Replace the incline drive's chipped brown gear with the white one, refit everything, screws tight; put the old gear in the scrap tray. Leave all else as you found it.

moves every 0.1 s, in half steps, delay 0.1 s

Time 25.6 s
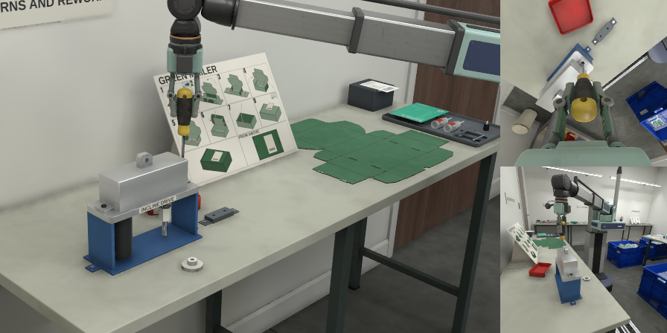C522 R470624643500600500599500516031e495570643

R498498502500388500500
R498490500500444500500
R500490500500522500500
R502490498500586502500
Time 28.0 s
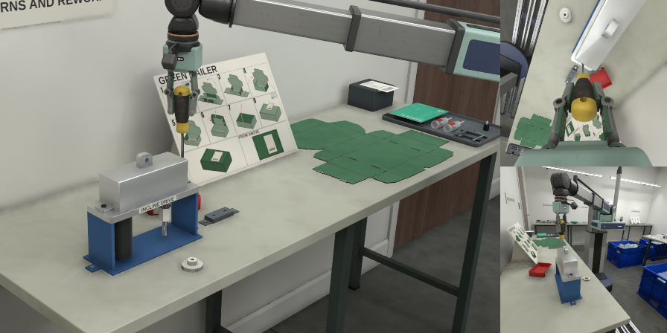C522 R469623643500600500404500527031e494569643

R500506502500608500500
R500512502500554500500
R500514500500478500500
R500508498500414500500
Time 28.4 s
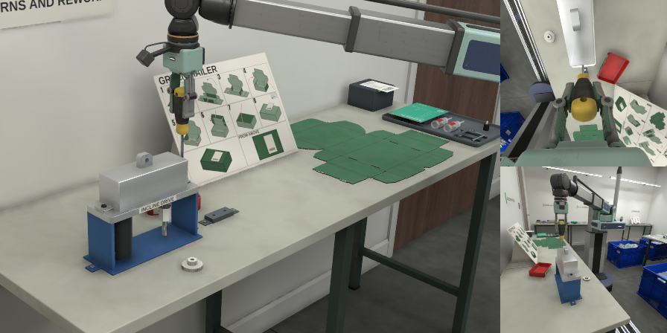C522 R469624643500600500432500574031e494570643

R501504496500370500500
R501504496500350500500
R501504496500344500500
R501504496500342500500
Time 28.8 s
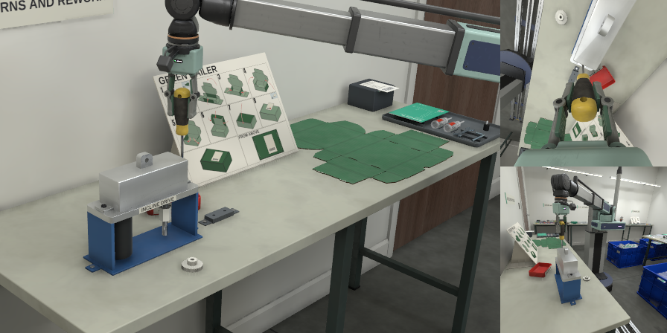C522 R469624643500600500401500516031e494570643

R502504498500342500500
R502504498500340500500
R502504498500340500500
R502504498500340500500
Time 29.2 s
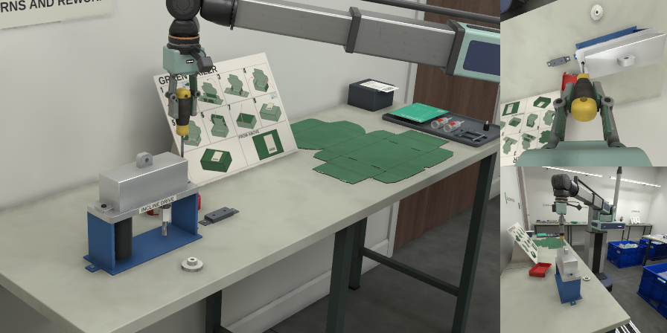C522 R470624643500600500424500435031e494570642

R502504500500342500500
R502504500500342500500
R502504500500342500500
R502504500500340500500
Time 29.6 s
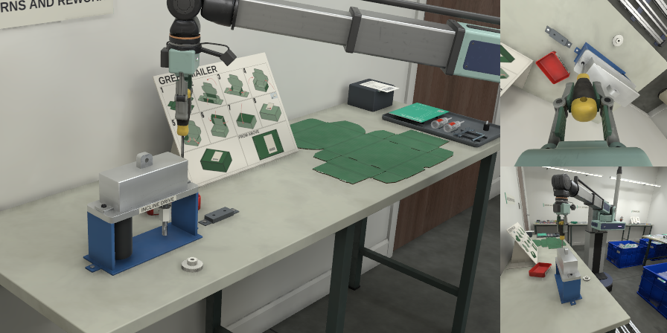C522 R470624643500600500500500400031e495570642

R502504502500340500500
R502504502500340500500
R502504502500342500500
R500504502500342500500
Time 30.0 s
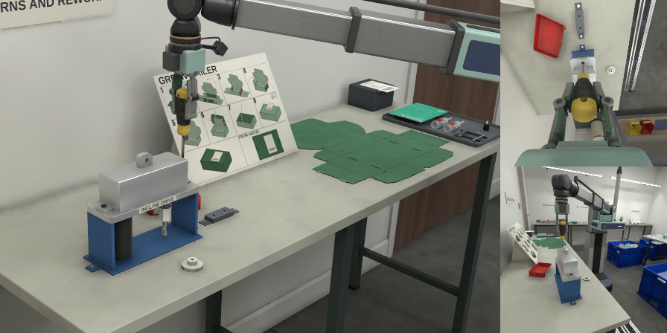C522 R470624643500600500577500436031e495570642

R500504502500342500500
R497504504500340500500
R497504504500340500500
R498504502500348500500
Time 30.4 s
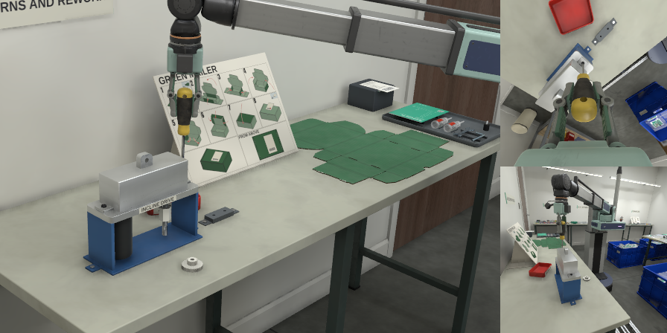C522 R470624643500600500599500517031e495570643

R498504502500390500500
R500504500500436500500
hold
R500506500
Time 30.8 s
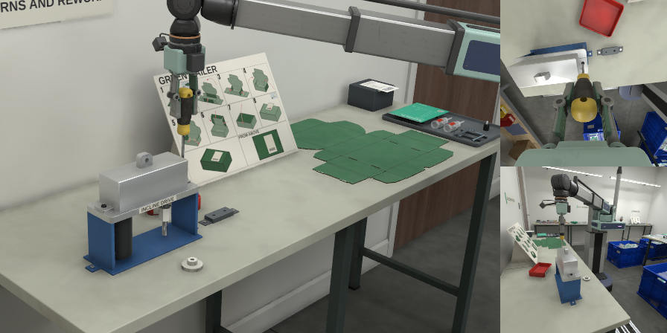C522 R470624644500600500573500568031e495570643

hold
hold
R500498500
R500492500500506500500
R500490500500548500500
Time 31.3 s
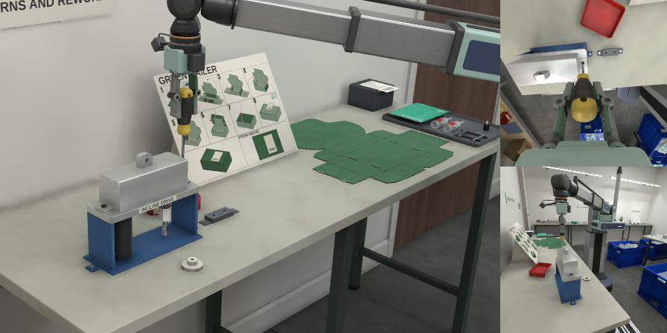C522 R470624644500600500572500569031e495570643

R502490498500594500500
R502494498500632500500
R501498496500648500500
R501500496500654500500
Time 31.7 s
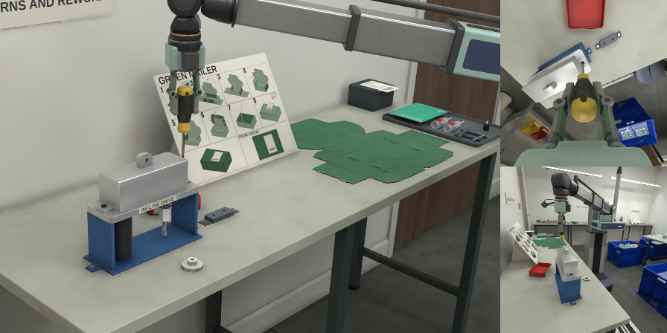C522 R470622643500600500596500527031e495569643

R501500496500656500500
R500500498500656500500
R498500498500656500500
R498500498500656500500
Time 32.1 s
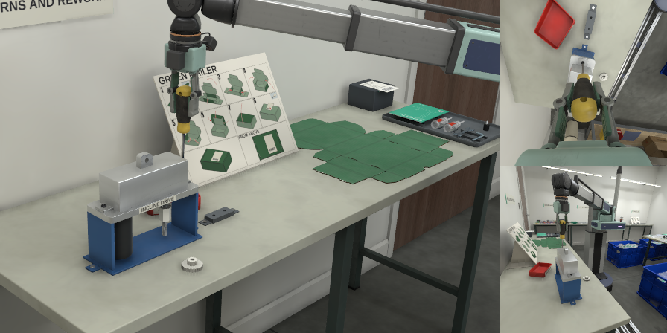C522 R470623643500600500583500444031e495569642

R498500498500656500500
R498500498500656500500
R498498500500658500500
R496498499500658500500
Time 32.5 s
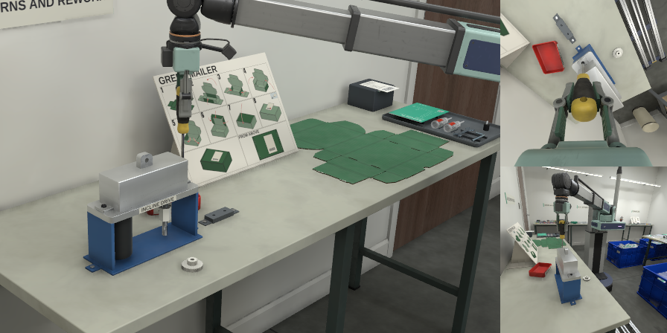C522 R470623642500600500511500401031e495569642

R496500499500658500500
R496500501500656500500
R498500502500656500500
R498500502500656500500
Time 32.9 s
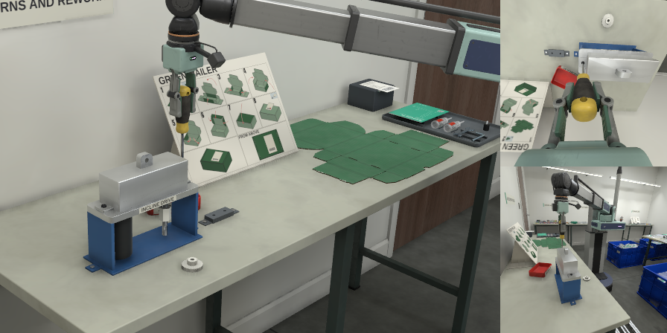C522 R469623642500600500431500428031e494569642

R500500502500656500500
R500500502500656500500
R499500504500658500500
R499498504500658500500
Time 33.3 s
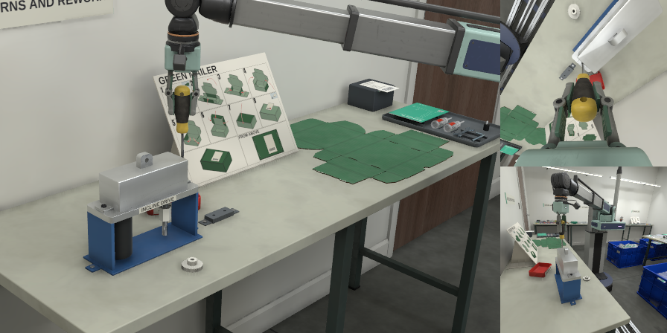C522 R469623643500600500400500506031e494569642

R499500504500650500500
R500506502500608500500
R500514500500554500500
R500514500500476500500
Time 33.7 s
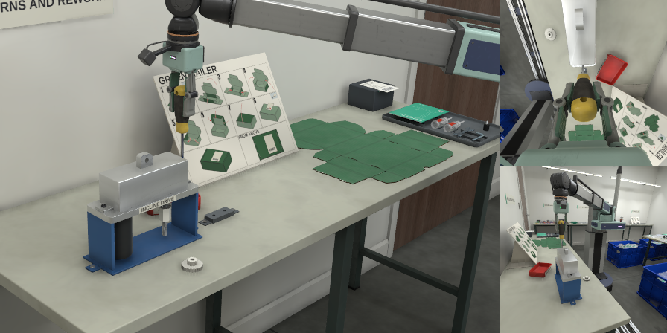C522 R469623643500600500431500572031e494569643

R500508498500412500500
R501506496500368500500
R501506496500350500500
R501506496500344500500
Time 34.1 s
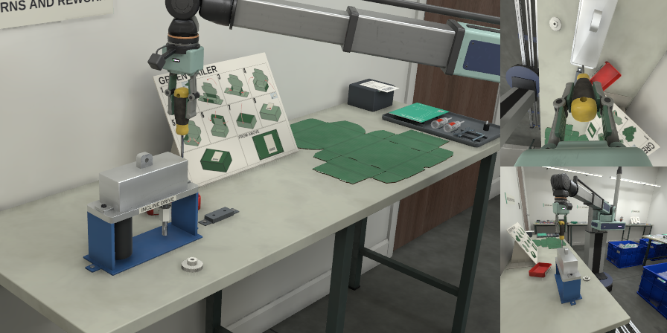C522 R469624643500600500407500536031e494570643

R500506498500342500500
R500506498500342500500
R500506498500340500500
R502506498500340500500
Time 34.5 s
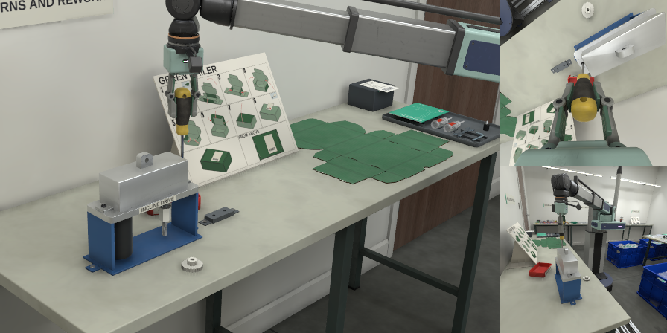C522 R469624643500600500412500453031e494570642

R502506498500340500500
R502506500500342500500
R502506500500342500500
R502506500500342500500
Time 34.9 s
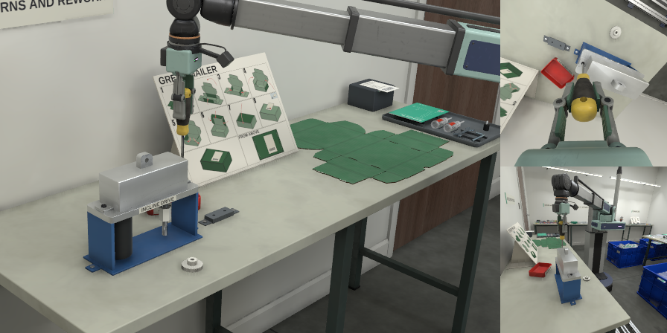C522 R470624642500600500479500402031e494570642

R502506500500340500500
R502506502500340500500
R502506502500340500500
R500506502500342500500
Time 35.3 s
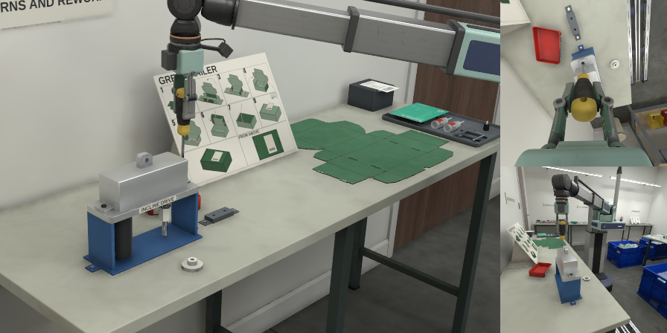C522 R470624643500600500561500421031e495570642

R500506502500342500500
R500506502500340500500
R499506504500340500500
R497506504500340500500
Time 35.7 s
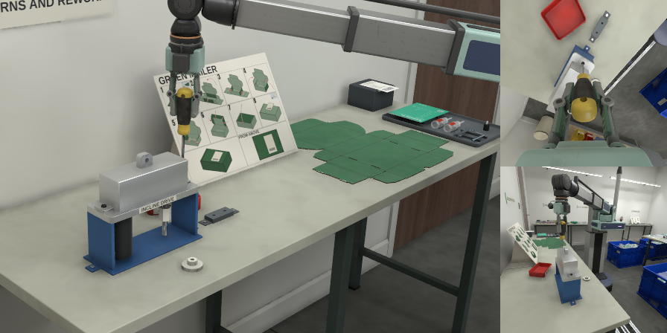C522 R470624643500600500600500496031e495570642

R498504502500350500500
R498498502500390500500
R498492500500444500500
R500490500500520500500
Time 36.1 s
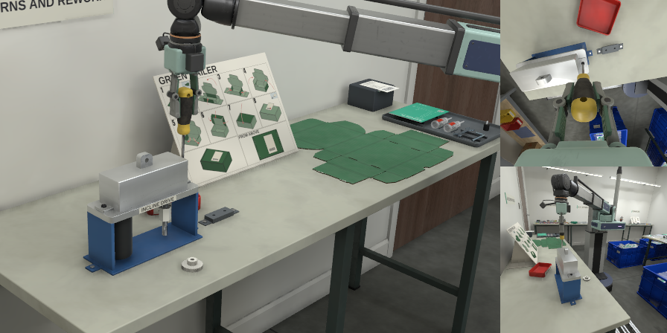C522 R470624644500600500577500564031e495570643

R502490498500586500500
R502494498500630500500
R502498498500648500500
R501500496500654500500
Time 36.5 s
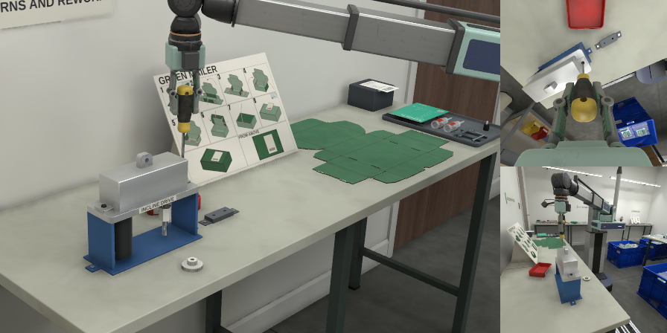C522 R470622643500600500596500526031e495569643

R501500496500656500500
R499500496500656500500
R498500498500656500500
R498500498500656500500
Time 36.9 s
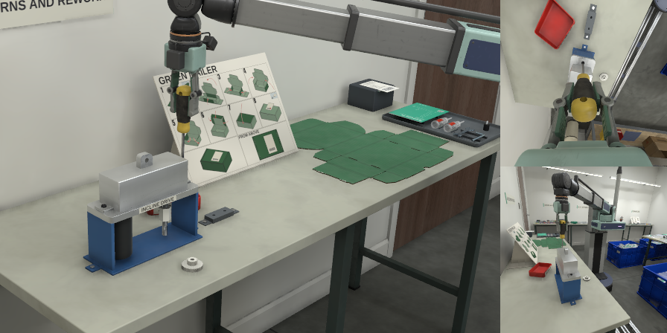C522 R470622643500600500583500444031e495569642

R498500498500656500500
R498500498500656500500
R498498500500656500500
R496498499500658500500
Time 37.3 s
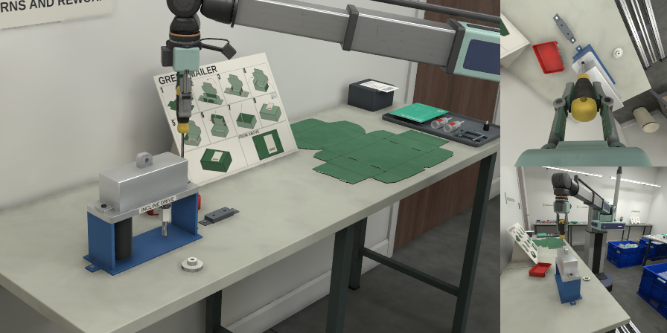C522 R470622642500600500511500401031e495569642

R496498499500658500500
R496500501500658500500
R498500502500656500500
R498500502500656500500
